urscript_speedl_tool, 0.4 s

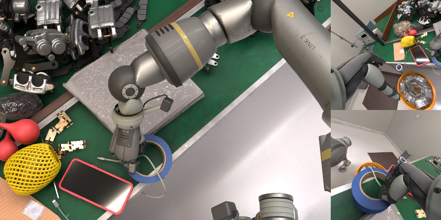R -64 813 213, 17 98 -5, -28 0 -96, 6, tips 15 26 91, 15 53 92, 5 36 62, -9 34 55, -18 33 50. L -27 568 -8, 0 100 0, 100 0 -6, 81, tips 13 10 103, 18 -89 104, 3 -90 105, -11 -90 102, -24 -88 86. Camera 849, -1 93 38, 100 1 0

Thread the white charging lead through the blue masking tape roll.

speedl(in_tool([0.061, -0.034, -0.104, -0.01, -0.07, 0.06]), a=5) # right
rq_move(234) # right
set_thumb([0.000, 0.000, 0.000]) # right
set_index([0.000, 0.000, 0.000]) # right
set_middle([0.000, 0.000, 0.000]) # right
set_ring([0.000, 0.000, 0.000]) # right
set_little([0.000, 0.000, 0.000]) # right
speedl(in_tool([0.000, 0.000, 0.000, 0.00, 0.00, 0.00]), a=5) # left
rq_move(0) # left
set_thumb([0.000, 0.000, 0.000]) # left
set_index([0.000, 0.000, 0.000]) # left
set_middle([0.000, 0.000, 0.000]) # left
set_ring([0.000, 0.000, 0.000]) # left
set_little([0.000, 0.000, 0.000]) # left
